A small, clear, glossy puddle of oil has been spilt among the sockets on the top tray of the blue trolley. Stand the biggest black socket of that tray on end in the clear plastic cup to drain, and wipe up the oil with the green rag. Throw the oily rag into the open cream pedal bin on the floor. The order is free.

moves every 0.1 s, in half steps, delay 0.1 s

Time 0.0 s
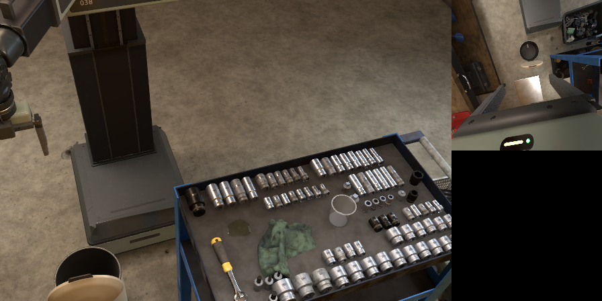C548 R390728443501600500594499533110e394661467

hold
R510500500502492500500
R528500502502476500500
R551500502504458499500
R569498502509442498500
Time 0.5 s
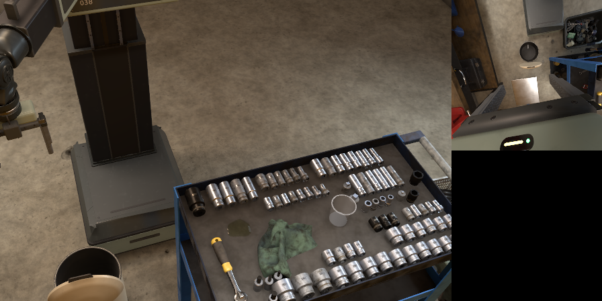C548 R396728443500600502587499549110e399661466

R579498502511434498500
R583498503509432498460
R581498505509432496460
R579498502511432496460
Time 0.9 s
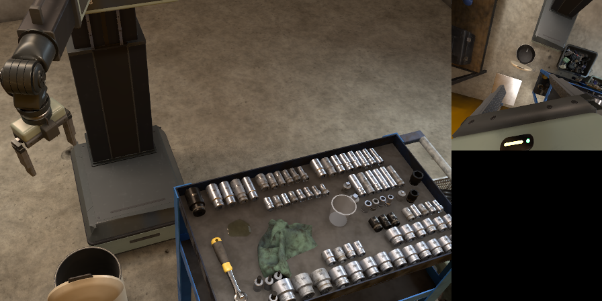C548 R413728444499600509552493585110e414661463

R581498503511432496500
R581498503509434494500
R579496504510434492465
R579496502512432492500
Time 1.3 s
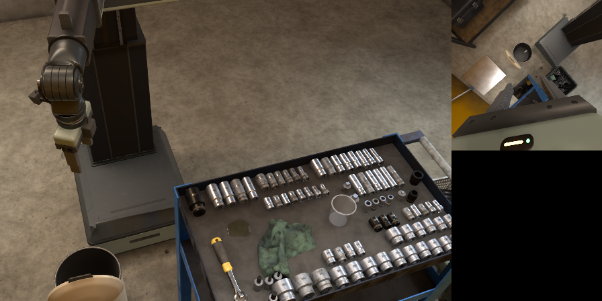C548 R431727445496599516503485599048e431661459

R581496503512432492500
R583496503512432492500
R581494503512432492500
R581494503514434491500
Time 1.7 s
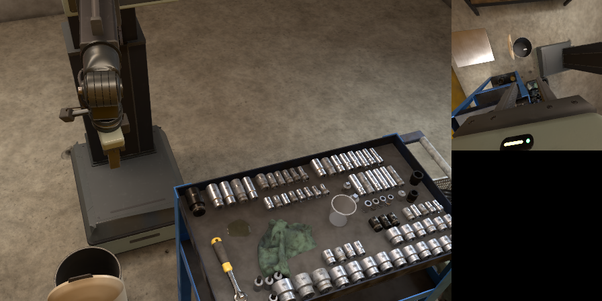C548 R449726446491597521453477585048e449661455

R581494503514434491500
R581496503514434491500
R581494503517434489500
R583494503517434489500
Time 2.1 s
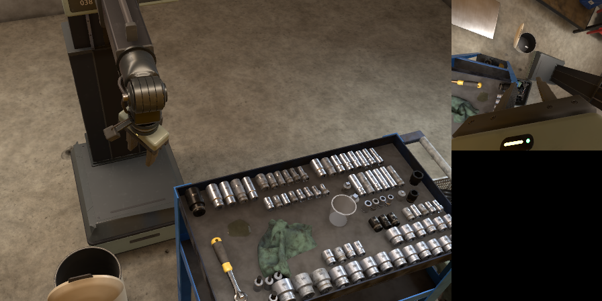C548 R466725446485595527416474548048e468661452

R584492501517436489500
R583492503519436488500
R579492502519436488500
R577492502519438488500
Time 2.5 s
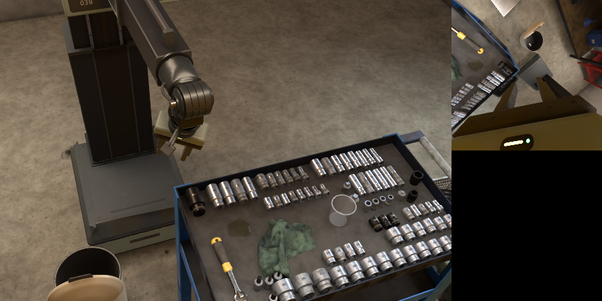C548 R484723447479593531402478498048e488661449

R567494502517450489500
R551494502512462492500
R528496502507478495500
R512498500503492496500
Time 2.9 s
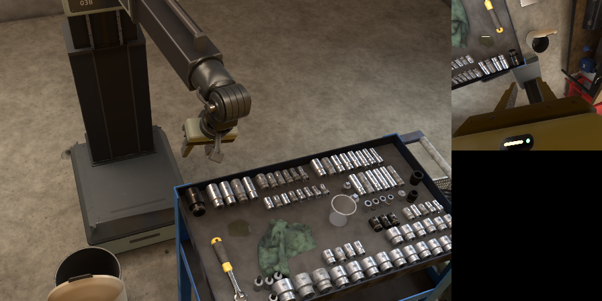C548 R496722447474591532407485468048e501661447

hold
hold
R500500500
R500506500e500506500
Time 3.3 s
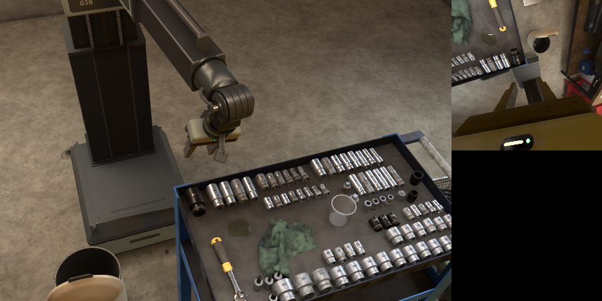C548 R496722447475591533407486467048e501661447

R498516500e500518500
R500528500e500530500
R500540500e500538502
R500550500e497544504
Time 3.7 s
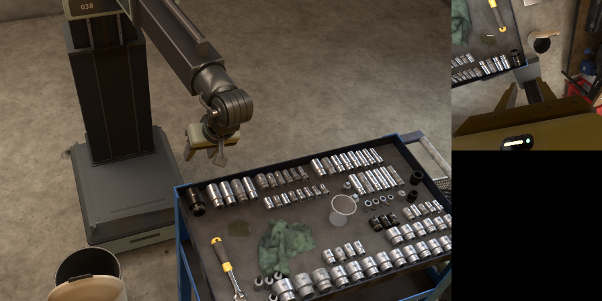C548 R496728447475591533407486467048e501667447

R500558500e494546507
R500556500e497544505
R500554500e497544504
R500552500e500544500
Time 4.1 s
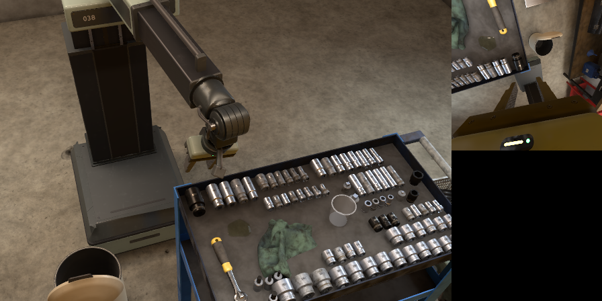C548 R496739447476592531406487468048e500677448

R500552500e500544500
R500552500e500544502
R500552500e500544502
R500554500e498544502
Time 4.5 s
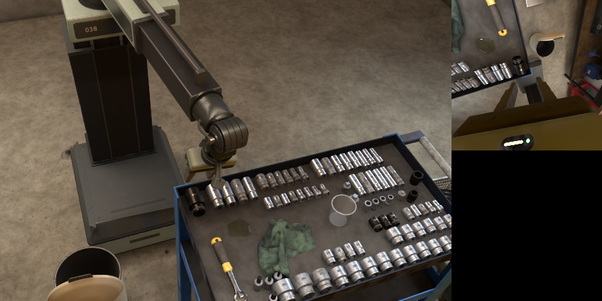C548 R496749447476592531406487468048e500687448

R500552500e500544502
R500552500e500544502
R500554500e500544502
R500552502e500544502
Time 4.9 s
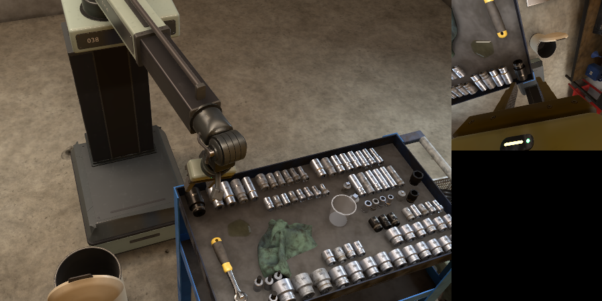C548 R496759447476592531406487468048e500697448

R500552502e500542502
R500550500e500544500
R500542500e504544493
R500528500e506532493
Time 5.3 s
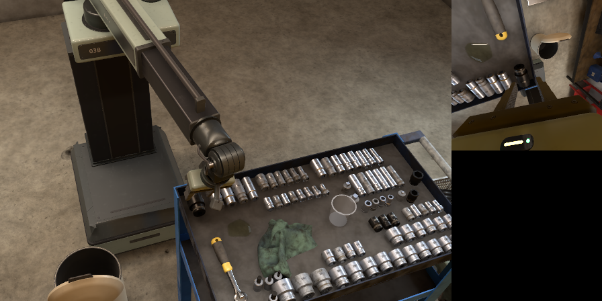C548 R496768447475591532406486467048e500707447

R500512500e503514496
hold
hold
R500500498
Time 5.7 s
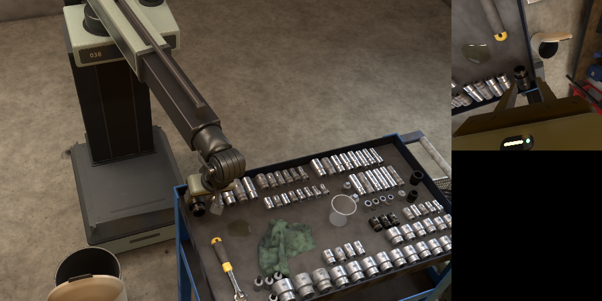C548 R496770447475591533407486467048e501709447

hold
hold
R504500503500500498500
R507502504503500495500
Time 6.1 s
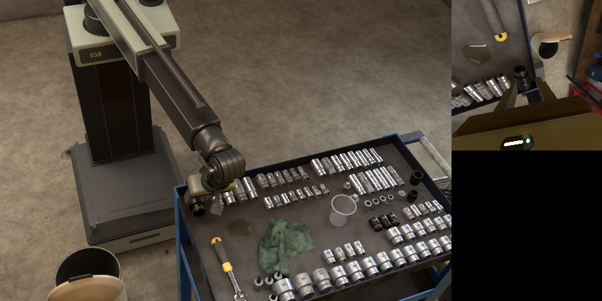C548 R496770447476591533406487467048e501709447

R508502502503500495500
hold
hold
hold
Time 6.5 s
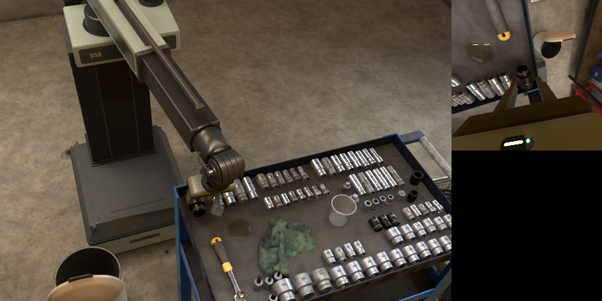C548 R497770448478591534406489467048e500709446

R500506502
R500520502e498520502
R500536500e498534502
R500548498e497542504
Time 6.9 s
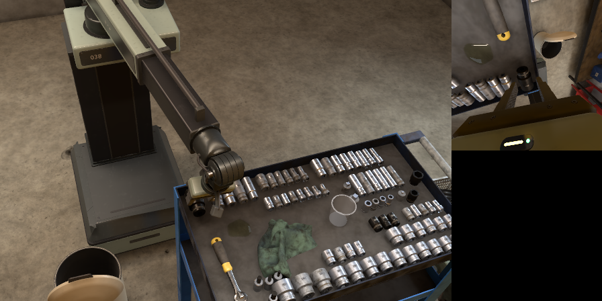C548 R497774448478591534406489467048e500713447

R500556500e494544507
R500556500e494544507
R500552500e497544504
R500544500e503544496
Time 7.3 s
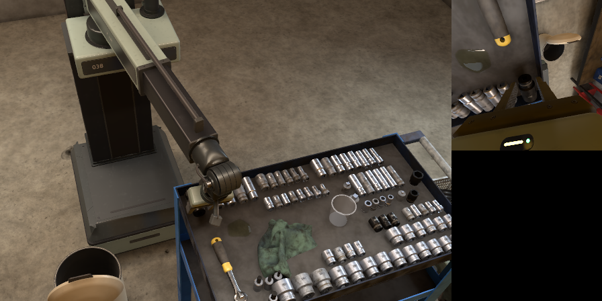C548 R497785448479592533406490467048e500723447

R500528502e503532495
R500510500
hold
R500498500
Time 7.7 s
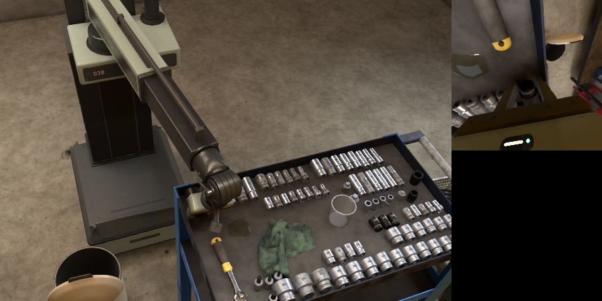C548 R497788448478591534406489467048e500727446

hold
hold
R500500500500500500460
R500500500500500500460
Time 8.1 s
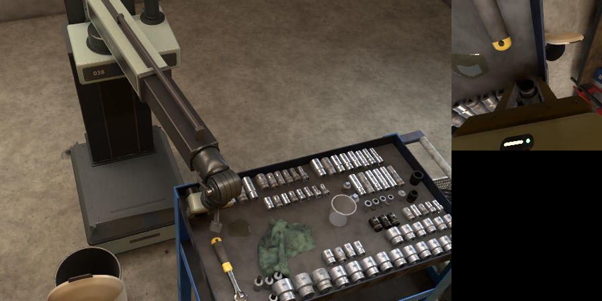C548 R497788448478591534406489467048e500727447

R500500500500500500460
hold
hold
hold
